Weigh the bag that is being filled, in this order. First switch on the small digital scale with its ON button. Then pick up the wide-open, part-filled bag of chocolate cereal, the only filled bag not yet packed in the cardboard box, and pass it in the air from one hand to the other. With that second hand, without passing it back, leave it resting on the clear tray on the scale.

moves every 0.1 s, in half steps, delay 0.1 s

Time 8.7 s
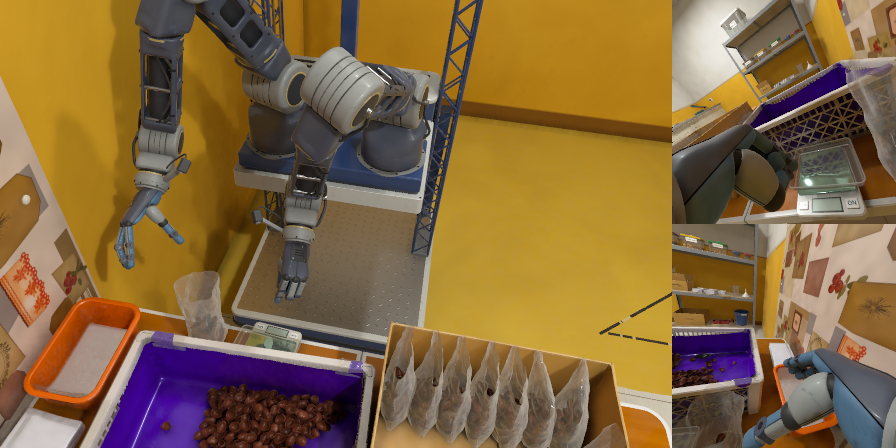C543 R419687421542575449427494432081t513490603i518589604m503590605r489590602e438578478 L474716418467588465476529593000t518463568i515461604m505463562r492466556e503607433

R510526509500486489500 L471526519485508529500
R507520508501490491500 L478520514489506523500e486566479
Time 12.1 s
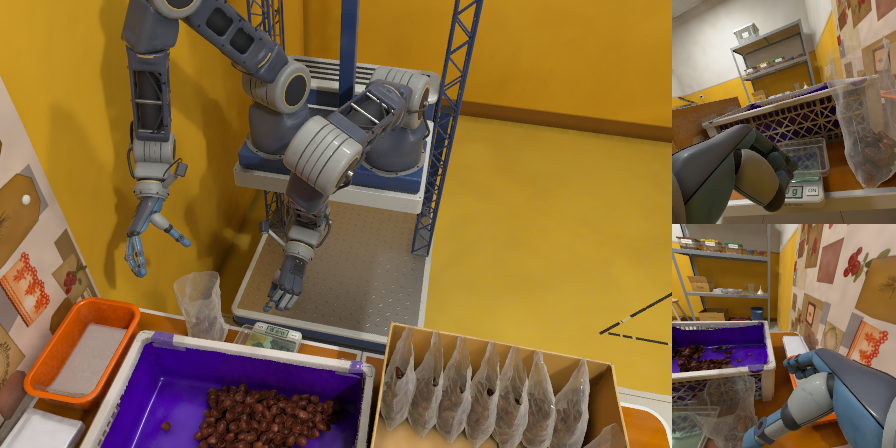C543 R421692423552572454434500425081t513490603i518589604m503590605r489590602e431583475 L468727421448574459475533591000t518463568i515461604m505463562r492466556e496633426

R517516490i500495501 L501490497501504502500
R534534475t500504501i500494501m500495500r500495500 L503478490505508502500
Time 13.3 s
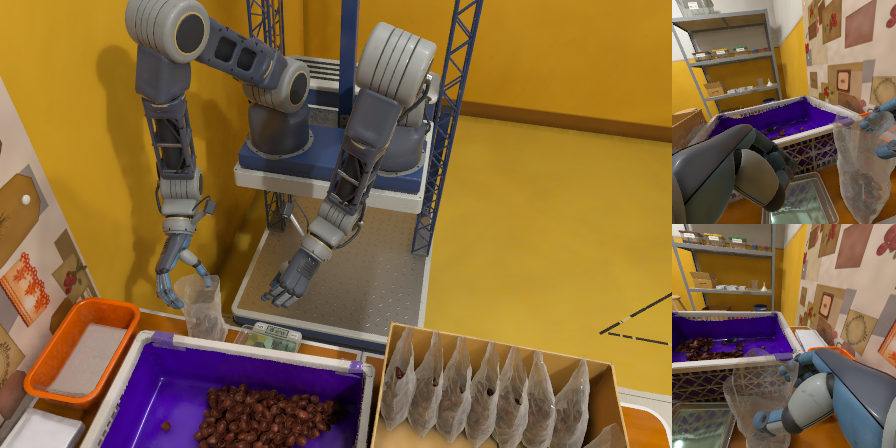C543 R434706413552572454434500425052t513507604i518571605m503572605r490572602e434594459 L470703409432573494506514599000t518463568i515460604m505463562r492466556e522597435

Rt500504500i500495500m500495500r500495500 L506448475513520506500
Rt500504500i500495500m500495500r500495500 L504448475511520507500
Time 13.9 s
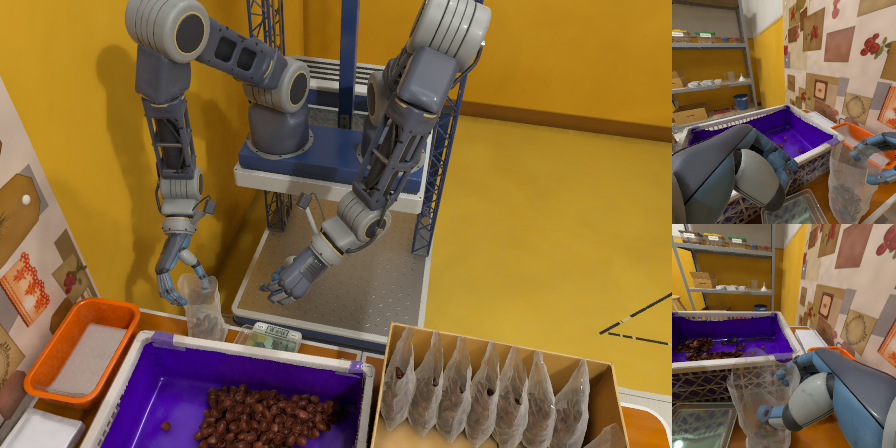C543 R434706413552572454434500425037t513514604i517563605m504564605r490563602e434594459 L472687402429568519527502596000t518463568i515460604m505463562r492466556e541587443

Rt500504500i500495500m500495500r500495500 L504482492
Rt500504500i500495500m500495500r500495500
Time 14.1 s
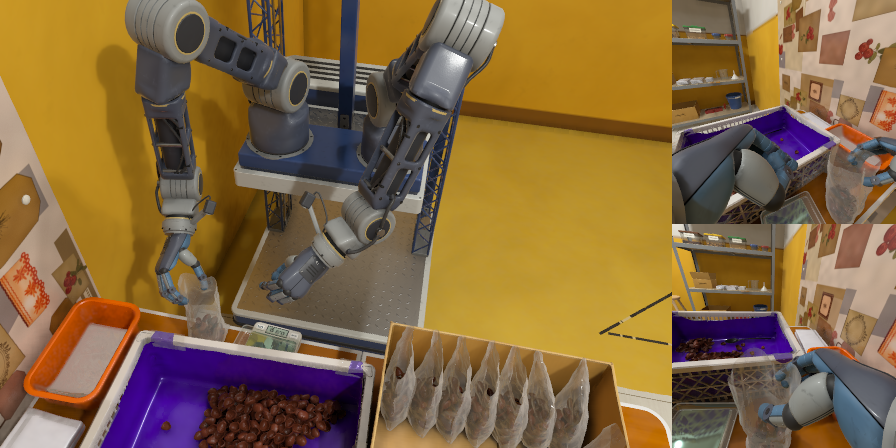C543 R434706413552572454434500425032t513516604i517560605m504561605r490560602e434594459 L472684400430567523531500595000t518463568i515460604m505463562r492466556e546587444

Rt500504500i500495500m500495500r500495500
Rt500504500i500494500m500495500r500495500 L499498503
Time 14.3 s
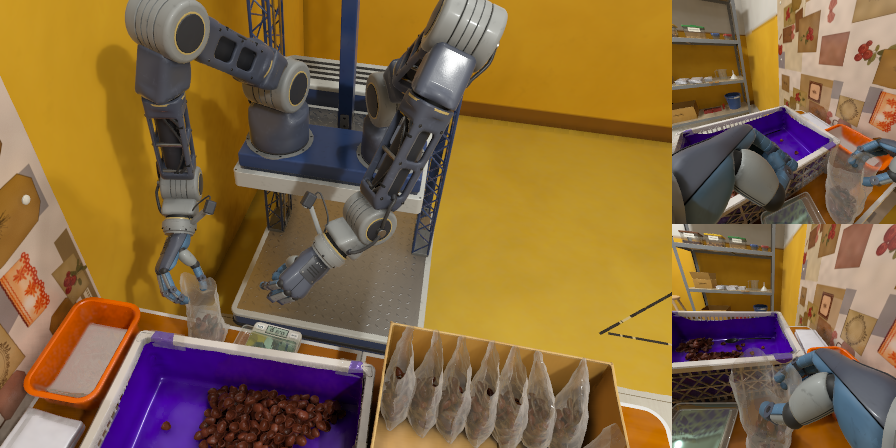C543 R434706413552572454434500425026t513518604i517557605m504558605r490557602e434594459 L472684400429567524532500595000t518463568i515460604m505463562r492466556e547587444

Rt500504500i500494500m500495500r500495500
Rt500505500i500494500m500495500r500495500
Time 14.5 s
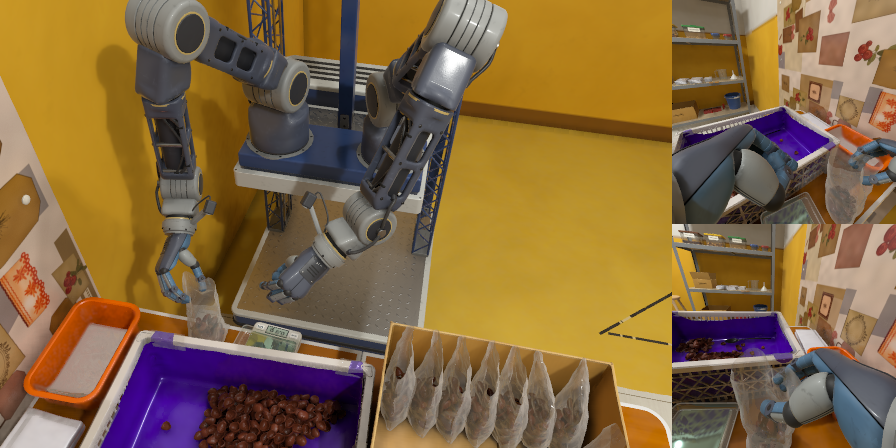C543 R434706413552572454434500425021t513520605i517554606m504555605r490554602e434594459 L472684400429567524532500595000t518463568i515460604m505463562r492466556e547587444

Rt500505500i500494500m500495500r500495500
Rt500505500i500494500m500495500r500495500 L499498503
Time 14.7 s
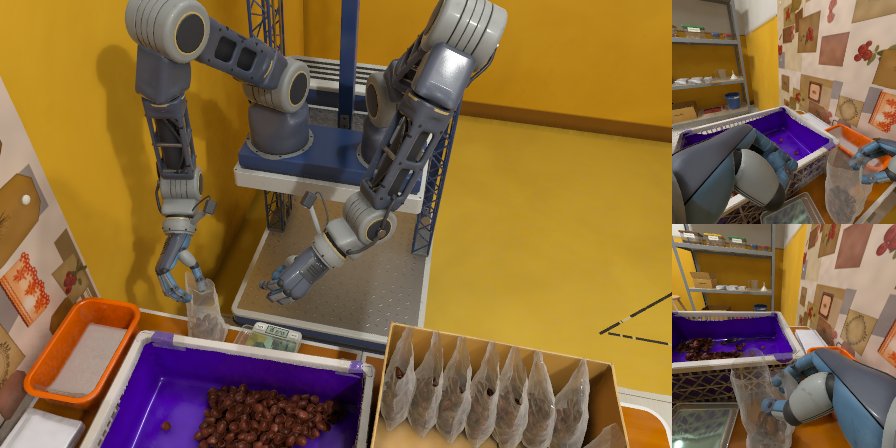C543 R434706413552572454434500425015t513523605i517550606m504552605r490552602e434594459 L472684400429567524532500595000t518463568i515460604m505463562r492466556e547587444

Rt500505500i500494500m500495500r500495500
Rt500505500i500494500m500495500r500495500
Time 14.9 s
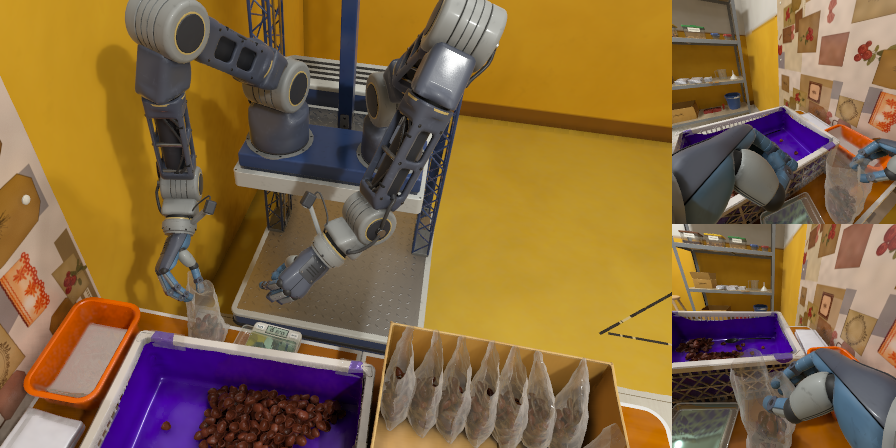C543 R434706413552572454434500425009t513526605i517547606m504549605r490549602e434594459 L472684400429567524532500595000t518463568i515460604m505463562r492466556e547587444

Rt500505500i500493499m500495500r500495500
Rt500505500i500493498m500495500r500495500
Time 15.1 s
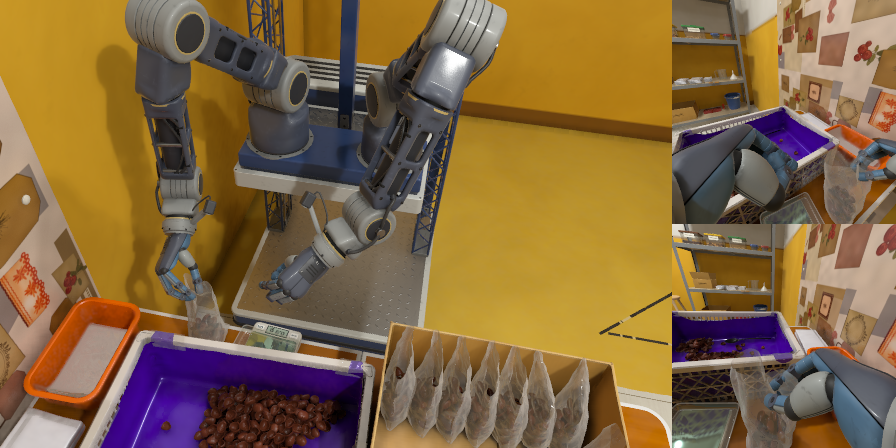C543 R434706413552572454434500425004t513529605i518544606m504546606r490546602e434594459 L472684400429567524532500595000t518463568i515460604m505463562r492466556e547587444

Rt500505500m500494500r500494500
Rt500507499m500494499r500495500 Li500501500
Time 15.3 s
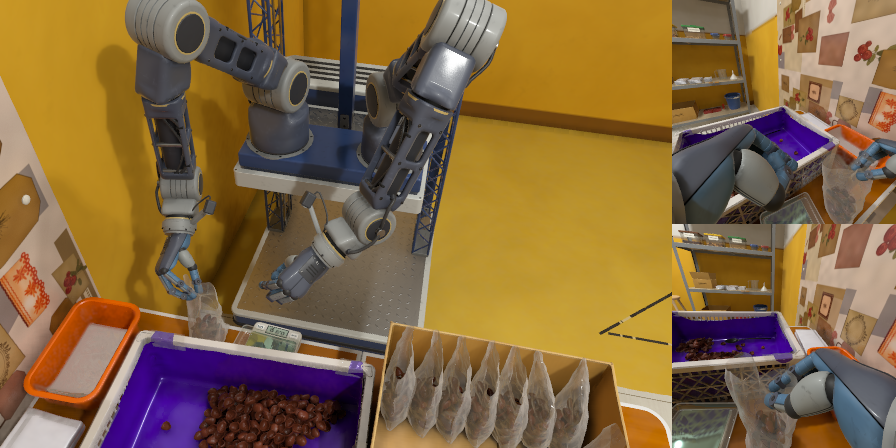C543 R434706413552572454434500425002t513529605i518542605m504544606r490543603e434594459 L472684400429567524532500595000t518463568i515460604m505463562r492466556e547587444

Rt500506498i500497499m500498498 Lt500499504i499496501m500500502
Rt500510497i499495498m500497498 Lt499504520i499481504m500498515r500501508
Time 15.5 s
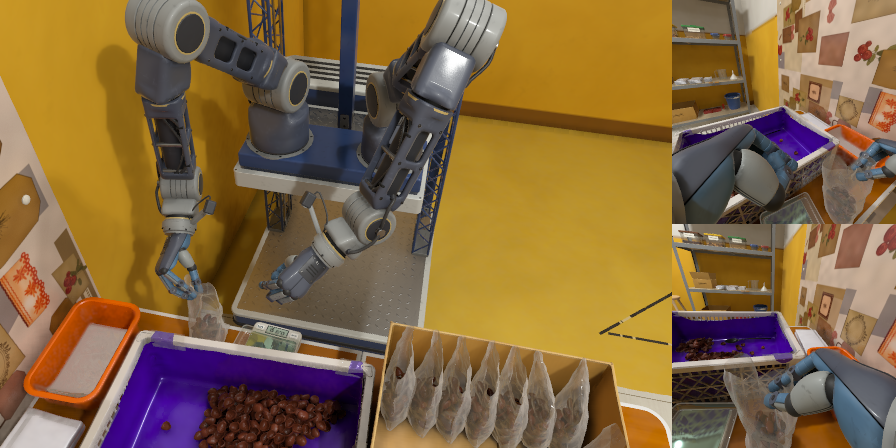C543 R434706413552572454434500425001t513528606i518541605m503542607r490540603e434594459 L472684400429567524532500595000t518463568i515460604m505463562r492466556e547587444

Lt497523535i500468504m499481535r499494529
Lt496543531i501460500m498463538r498473544
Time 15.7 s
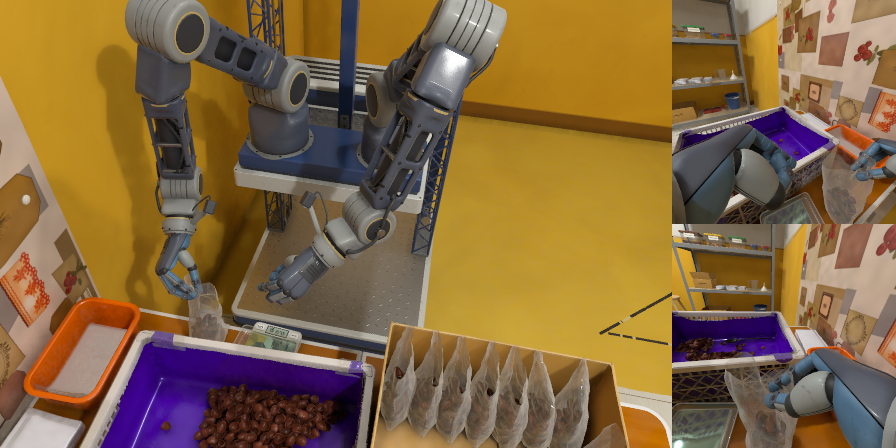C543 R434706413552572454434500425001t513529605i518541605m503543606r490539603e434594459 L472684400429567524532500595000t517463579i514450607m505464570r492467560e547587444

Lt496542518i504467496m499454528r498450538
Lt498527504m500463511r499452520
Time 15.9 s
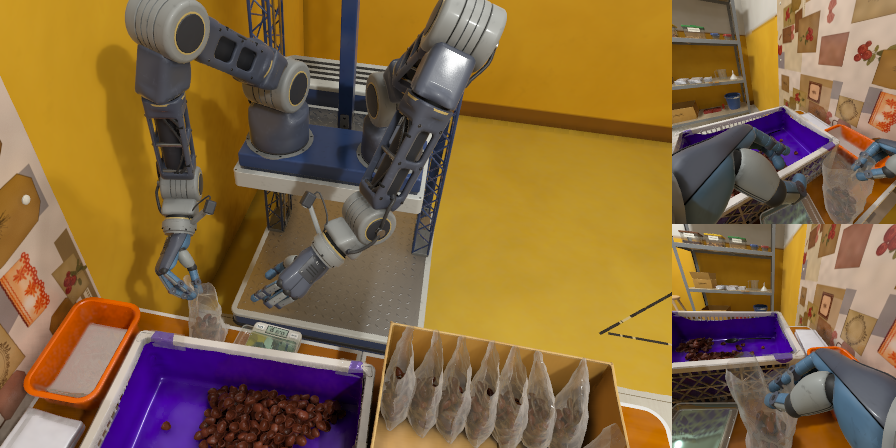C543 R434706413552572454434500425001t513529605i518542605m503543606r490539603e434594459 L472684400429567524532500595043t514489604i514426608m503441600r490455592e547587444

Lt499513499m500478502
Lt500506498r500485498
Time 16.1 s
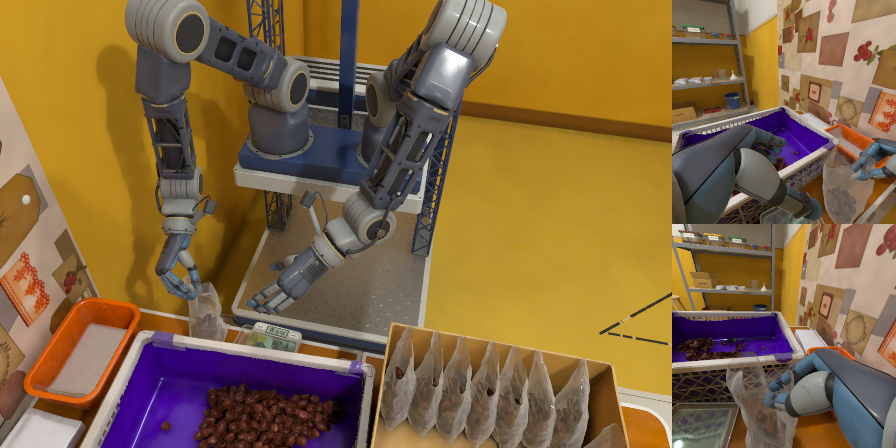C543 R434706413552572454434500425000t513529605i518542605m503543606r490539603e434594459 L472684400429567524532500595077t513506604i517416606m503417606r490421604e547587444

Lt500504499r500492499
Lr500495499
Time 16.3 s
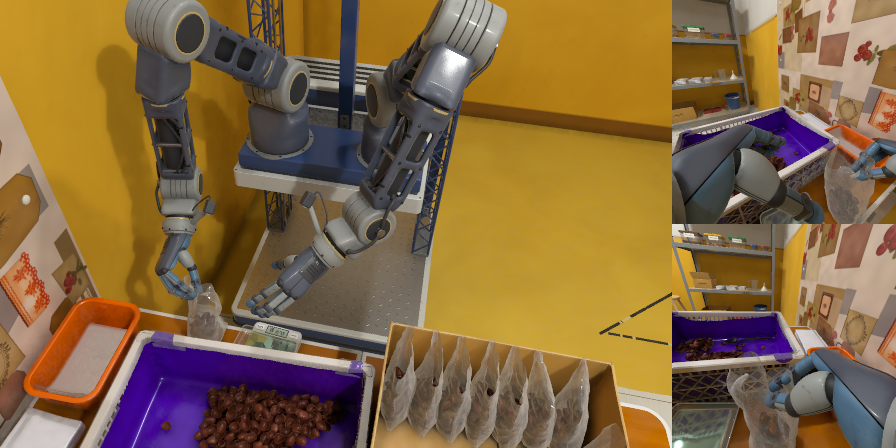C543 R434706413552572454434500425000t513529605i518542605m503543606r490539603e434594459 L472684400429567524532500595080t513509603i517415605m503411605r490413603e547587444

Lm500499500
hold
hold
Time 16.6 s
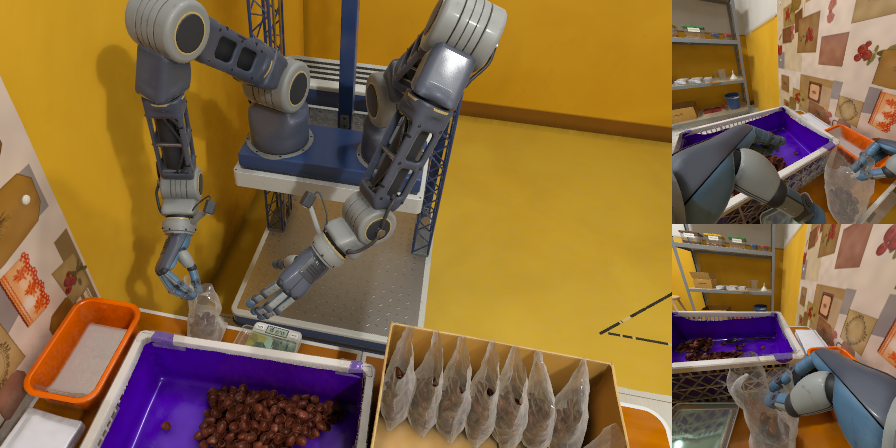C543 R434706413552572454434500425000t513529605i518542605m503543606r490539603e434594459 L472684400429567524532500595080t513511603i517415605m503410605r490410602e547587444

hold
hold
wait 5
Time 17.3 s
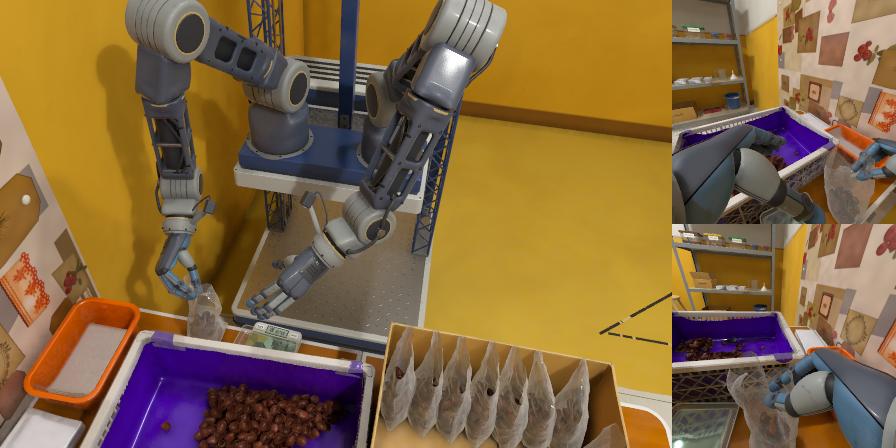C543 R434706413552572454434500425000t513529605i518542605m503543606r490539603e434594459 L472684400429567524532500595080t513511603i517415605m503410605r490410602e547587444

hold
hold
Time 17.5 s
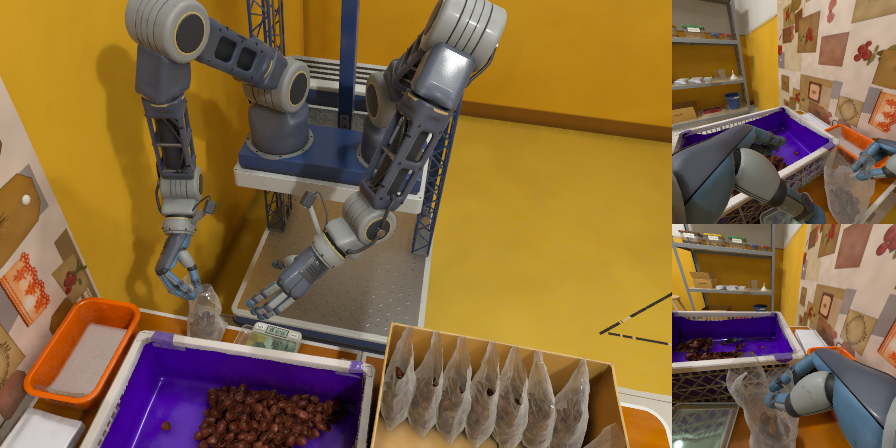C543 R434706413552572454434500425000t513529605i518542605m503543606r490539603e434594459 L472684400429567524532500595080t513511603i517415605m503410605r490410602e547587444

hold
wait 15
R501484502
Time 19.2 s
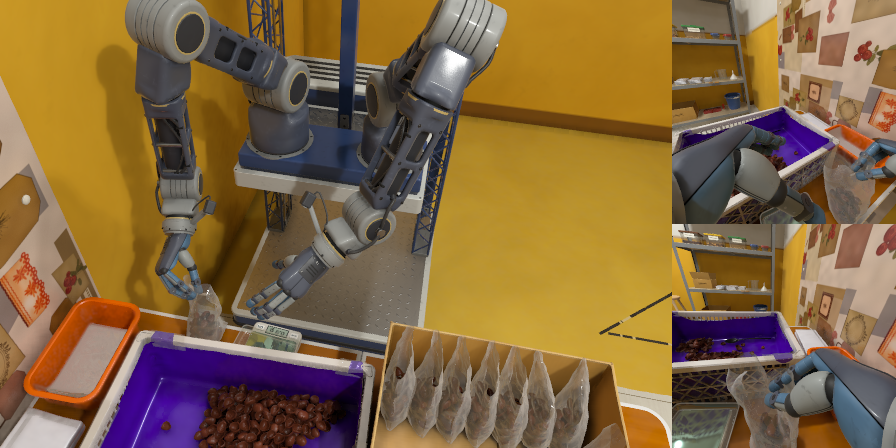C543 R434706413552572454434500425000t513529605i518542605m503543606r490539603e434594459 L472684400429567524532500595080t513511603i517415605m503410605r490410602e547587444

R503466501
R504448501
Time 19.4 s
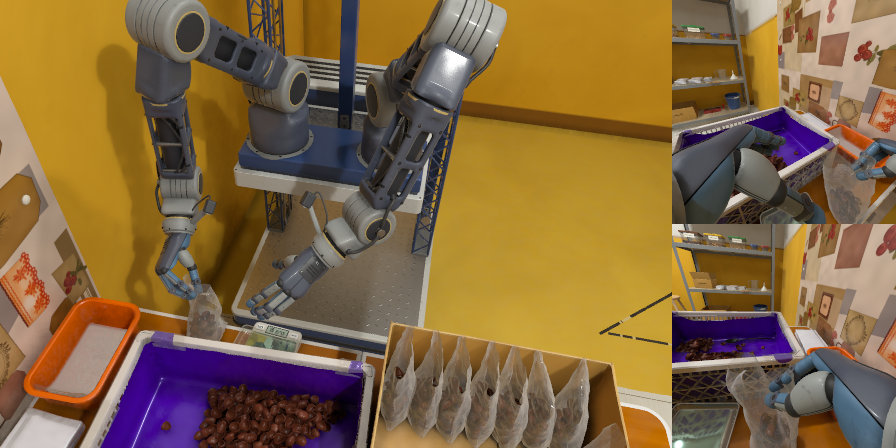C543 R434704413552572454434500425000t513529605i518542605m503543606r490539603e435591461 L472684400429567524532500595080t513511603i517415605m503410605r490410602e547587444

R506438500500498500500
R511444496499488498500
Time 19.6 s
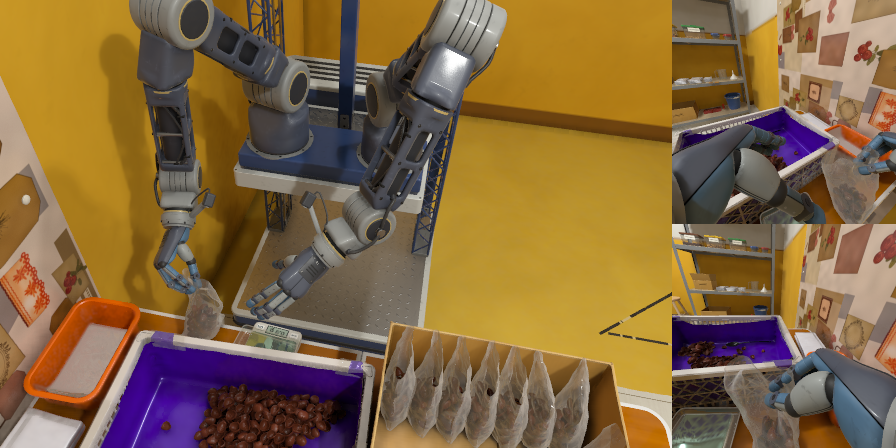C543 R435700413552572454434500425000t513529605i518542605m503543606r490539603e436589463 L472684400429567524532500595080t513511603i517415605m503410605r490410602e547587444

R517460494499478498500
R521476493499470498500
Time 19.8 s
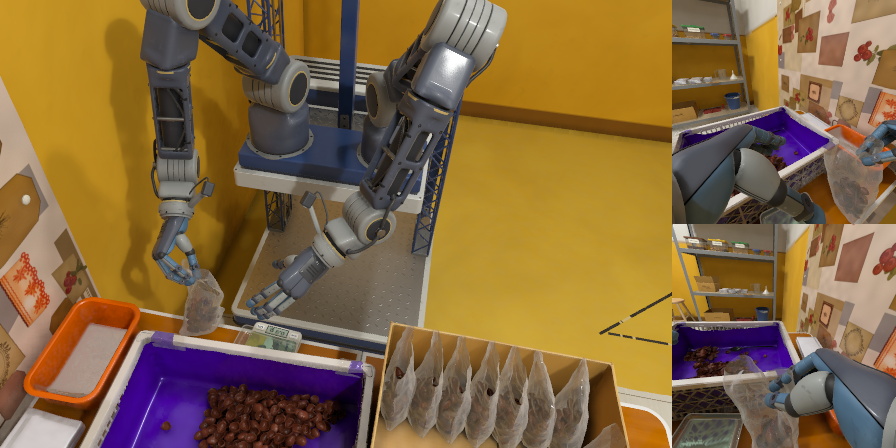C543 R436693412555571457438500421000t513529605i518542605m503543606r490539603e438583470 L472684400429567524532500595080t513511603i517415605m503410605r490410602e547587444

R520484491499464496500
R522490490498462494500
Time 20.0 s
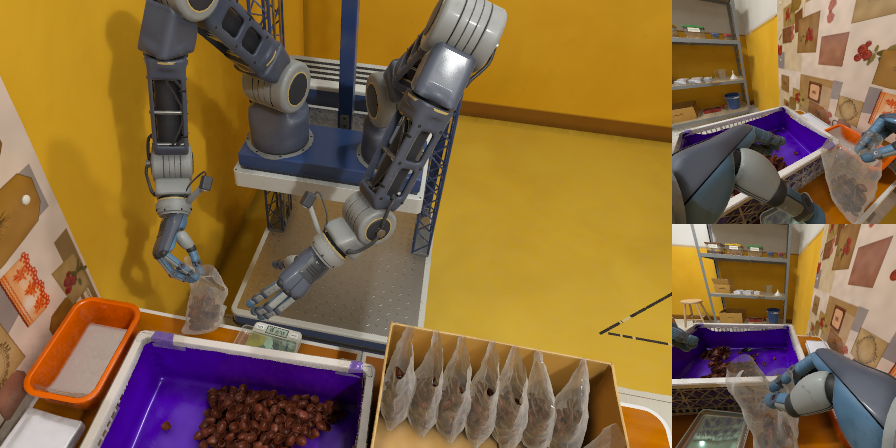C543 R439691411560571464448501415000t513529605i518542605m503543606r490539603e436583471 L472684400429567524532500595080t513511603i517415605m503410605r490410602e547587444

R524492491496462495500
R528492490496462495500
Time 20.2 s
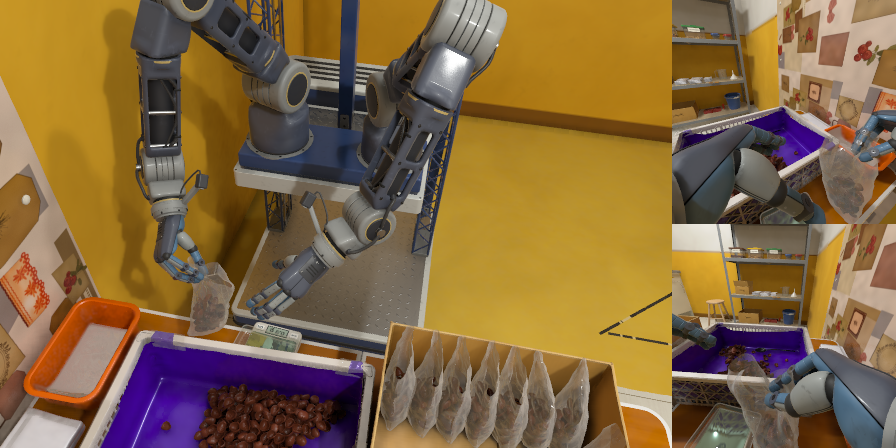C543 R440690411565570470457501410000t513529605i518542605m503543606r490539603e435583471 L472684400429567524532500595080t513511603i517415605m503410605r490410602e547587444

R528494490499464496500e497514484 L499500503
R523494492499470496500 L489504506
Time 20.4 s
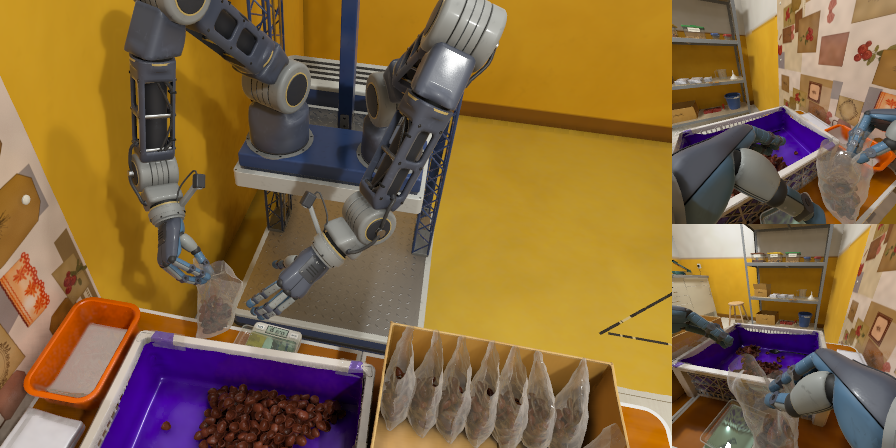C543 R444689409571568481474500403000t513529605i518542605m503543606r490539603e434585469 L472684400429567524532500595080t513511603i517415605m503410605r490410602e546587444

R517496494499478498500 L478512510
R508498497 L463520515
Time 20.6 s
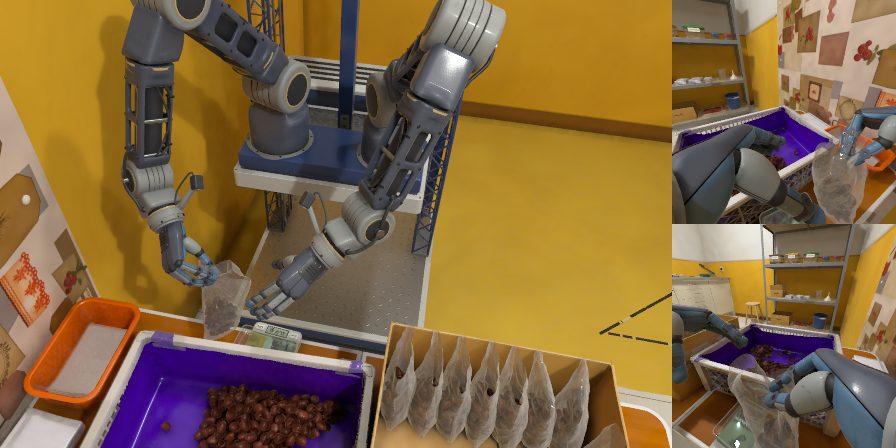C543 R447689409573567488484500401000t513529605i518542605m503543606r490539603e434586468 L470685401429567524532500595080t513511603i517415605m503410605r490410602e545588443

L455524518
L459520515
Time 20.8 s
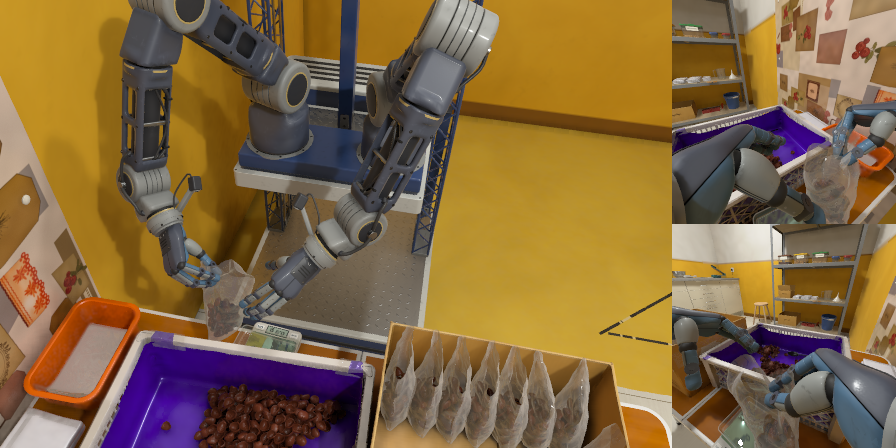C543 R447689408574567490487500401000t513529605i518541605m503543606r490539603e434586468 L467687402429567524532500595080t513511603i517415605m503410605r490410602e543589442

L470516511
L485508505
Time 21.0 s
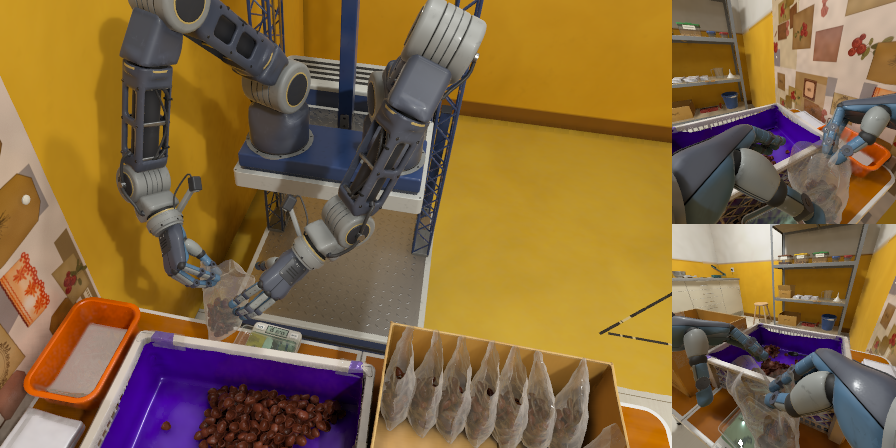C543 R447689408574567490487500401000t513529605i518541605m503543606r490539603e434586468 L462690404429567524532500595080t513511603i517415605m503410605r490410602e538590440

L495500504
hold
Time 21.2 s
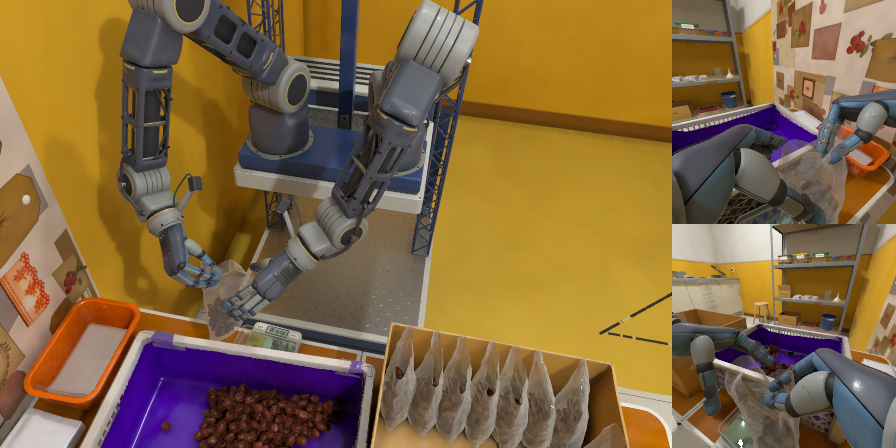C543 R447689408574567490486500401000t513529605i518541605m503543606r490539603e434586468 L461691404429567524532500595080t513511603i517415605m503410605r490410602e536591439

hold
hold
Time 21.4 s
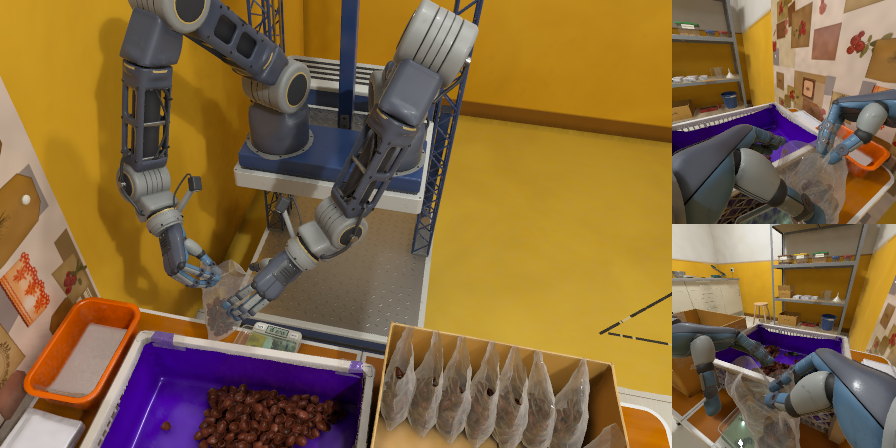C543 R447689408574567490486500401000t513530605i518541605m503543606r490539603e434586468 L460691404429567524532500595080t513511603i517415605m503410605r490410602e536591439

hold
hold
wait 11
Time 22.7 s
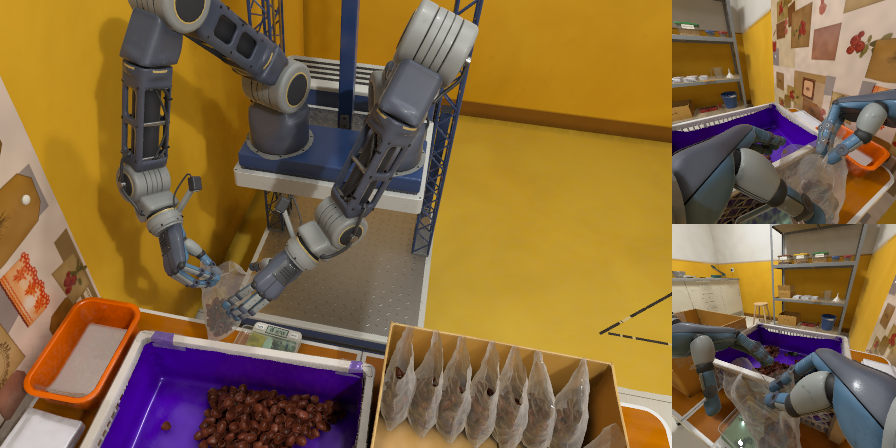C543 R447689408574567490486500401000t513530605i518541605m503543606r490539603e434586468 L460691404429567524532500595080t513511603i517415605m503410605r490410602e536591439

hold
hold
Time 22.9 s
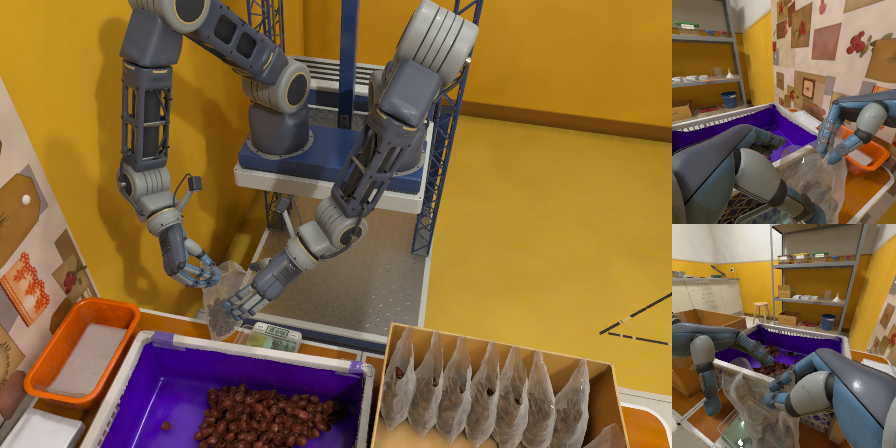C543 R447689408574567490486500401000t513530605i518541605m503543606r490539603e434586468 L460691404429567524532500595080t513511603i517415605m503410605r490410602e536591439

hold
hold
L487506507t500488501i500510500m500512500r500512500
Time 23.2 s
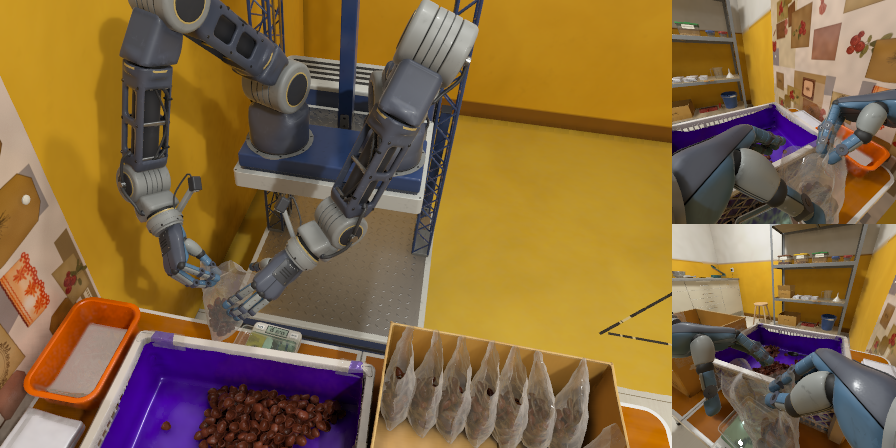C543 R447689408574567490486500401000t512530605i518541605m503543606r490539603e434586468 L460691404429567524532500595080t513511603i517415605m503410605r490410602e536591439

L476512511
L472516510t500487501m500512500r500512500
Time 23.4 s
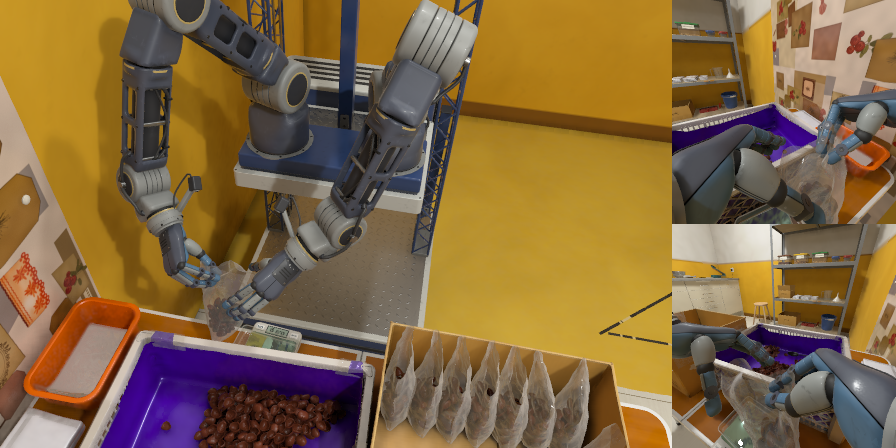C543 R447689408574567490486500401000t512530605i518541605m503543606r490539603e434586468 L459692405429567524532500595075t513505604i517419606m503416605r490416602e534592438

L476514509t500488500i500508499m500512500r500512500
L484508508t500487500i500510500m500512500r500512500
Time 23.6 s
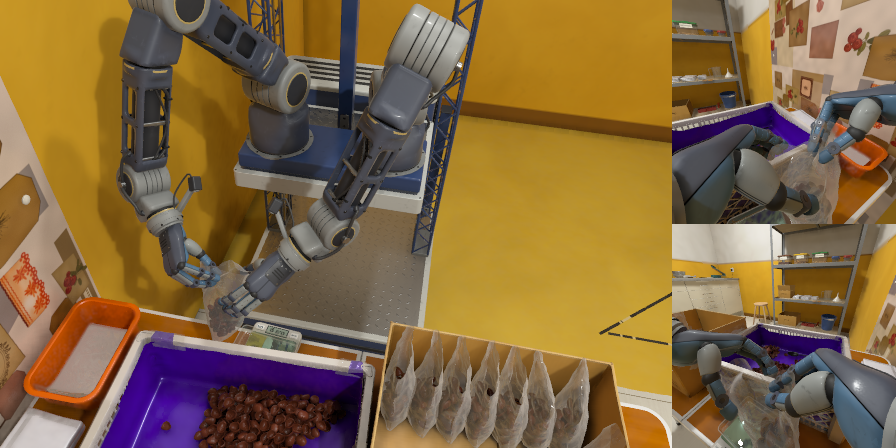C543 R447689408574567490486500401000t512530605i518541605m503543606r490539603e434586468 L456694406429567524532500595062t513498605i517425606m503423605r490423602e531593437

Lt500488500i500511500m500512500r500512500
Lt500489500i500512500m500512500r500512500
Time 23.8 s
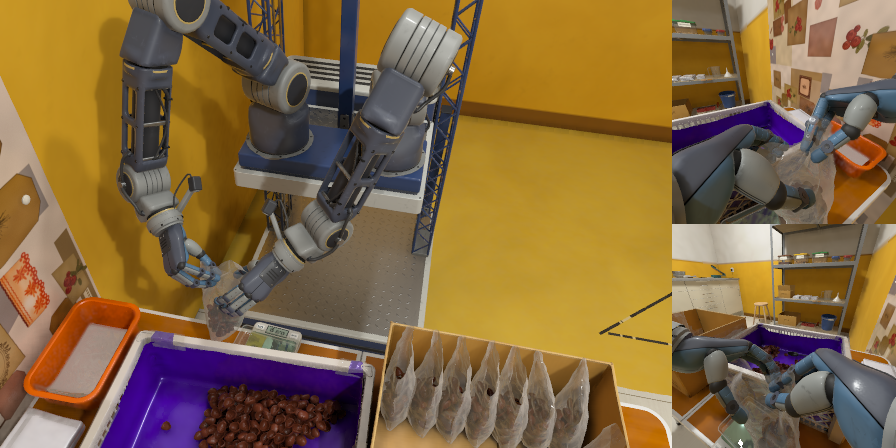C543 R447689408574567490486500401000t512530605i518541605m503543606r490539603e434586468 L454694406429567524532500595046t513490605i517431606m503431605r490431602e530593437

Lt500490500i500512500m500512500r500512500
Lt500490500i500506500m500511500r500510500
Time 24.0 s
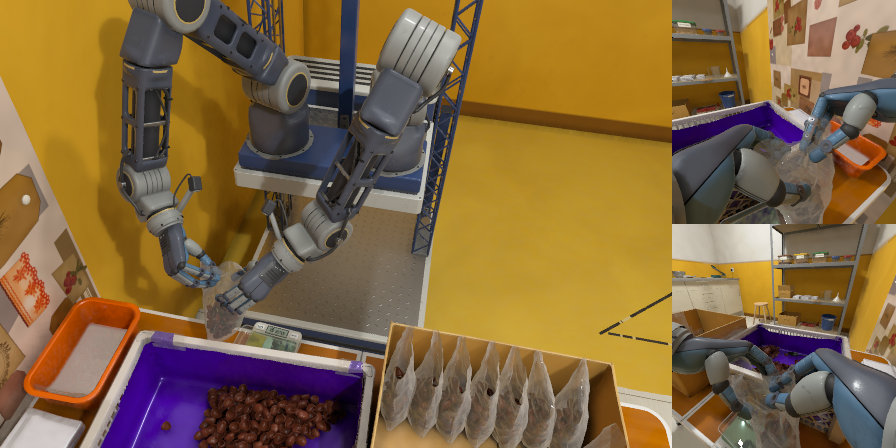C543 R447689408574567490486500401000t512530605i518541605m503543606r490539603e434586468 L454694406429567524532500595037t513486605i517436606m503436605r490436602e530593437

Lt500494500i500506500m500506500
Lt500496500m500503500
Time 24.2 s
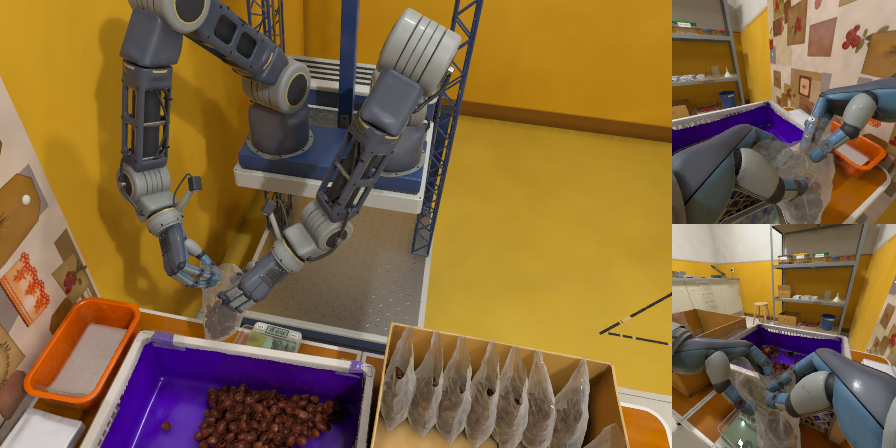C543 R447689408574567490486500401000t512530605i518541605m503543606r490539603e434586468 L454694406429567524532500595025t512480605i517443606m503443606r490443602e530593437

Lt501493498i500506499m500503499r500506500
Lt503476491i500514495m500508497r500506500
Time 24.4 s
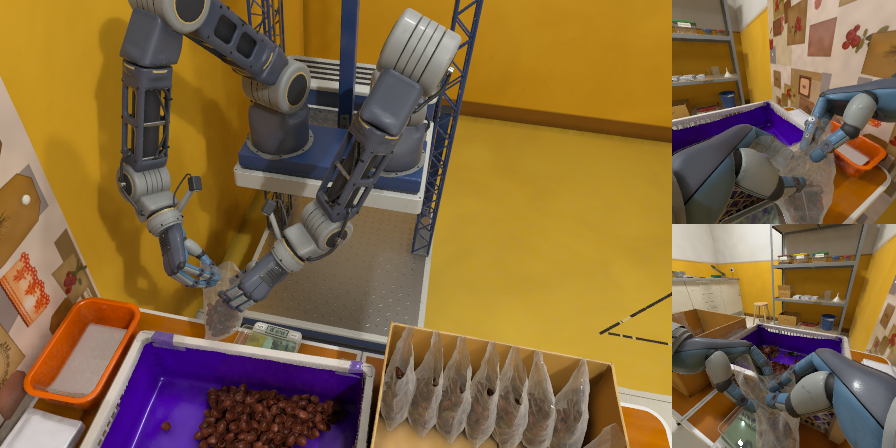C543 R447689408574567490486500401000t511530605i518541605m503543606r490539603e434586468 L454694406429567524532500595019t512477605i517445606m503446606r490445602e530593437

Lt505465483i500521491m500512495r500506500
Lt503476489i500514494m500508497
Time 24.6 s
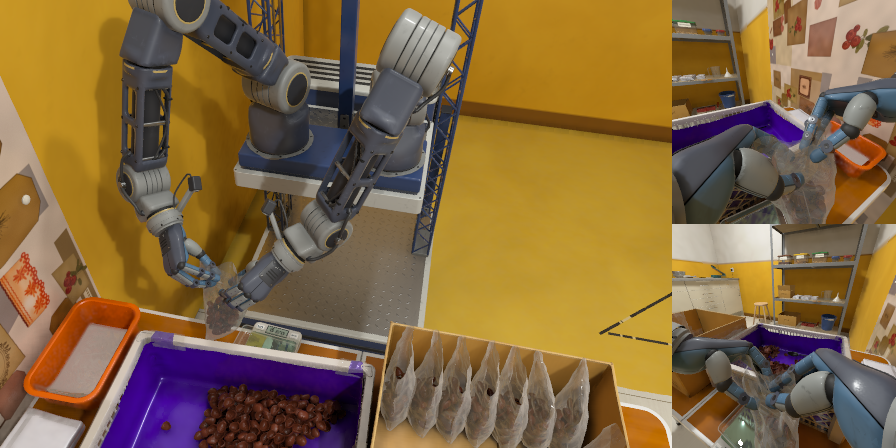C543 R447689408574567490486500401000t511529605i518542605m503543606r490539603e434586468 L454694406429567524532500595009t513471603i517450604m503448605r490449602e530593437

Lt502489495i498509497m500504499r500503500
Lt501496499i496505499m501502500r500503500
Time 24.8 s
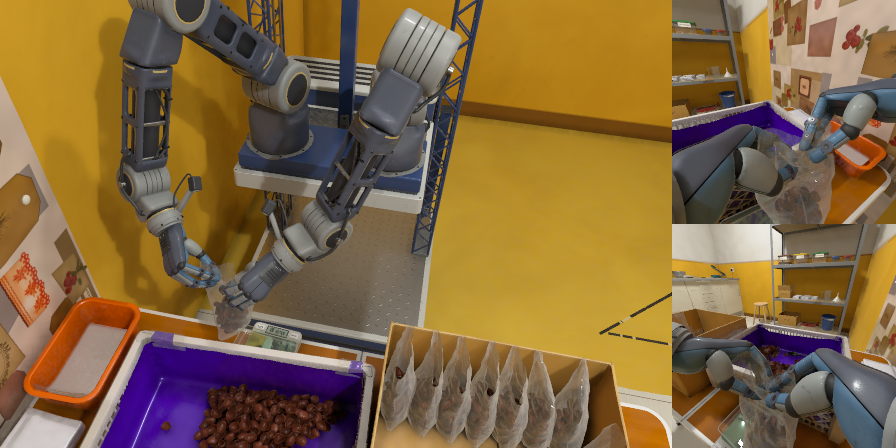C543 R447689408574567490486500401000t511529605i518542605m503543606r490539603e434586468 L454694406429567524532500595000t513462600i522453603m503453603r490452602e530593437

Lt501500501i497505499m501501501r500503500
R501496502 Lt501502502i499504500r500503500
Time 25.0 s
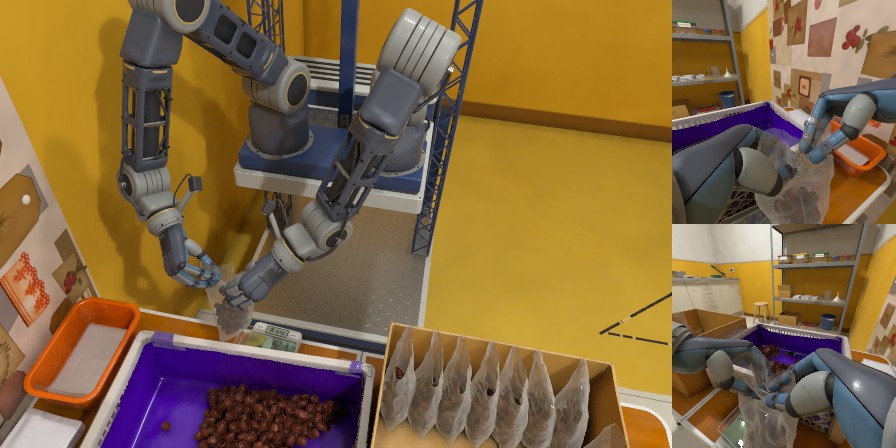C543 R447689408574567490486500401000t512530605i518542605m503543606r490539603e434586468 L454694406429567524532500595000t512463601i518451604m503453604r490454602e530593437

Lt501503502r500503500
Lt501502501i500502500m500501500
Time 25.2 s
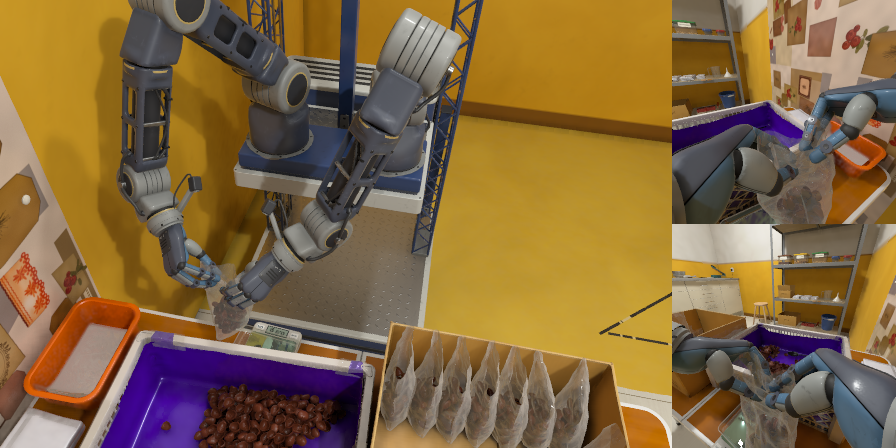C543 R447689408573567490486500401000t512530605i518542605m503543606r490539603e434586468 L454694406429567524532500595000t512465602i518452605m504453604r490455602e530593437

Lt500502501r500502500
Lt500502501
